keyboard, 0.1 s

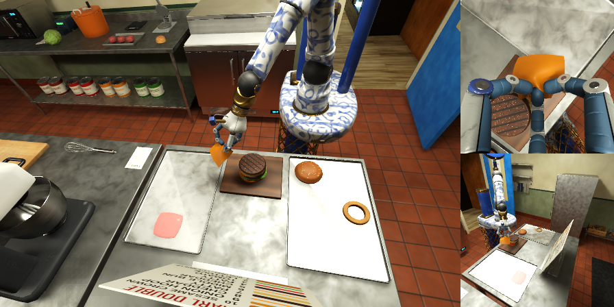R -79 594 545, -40 89 -21, 0 23 97, 7, tips 0 -16 132, 16 9 131, 1 0 132. Base. Camera 755, -8 75 65, 99 10 0

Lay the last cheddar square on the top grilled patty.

> d21 f2 s6 q3 x3
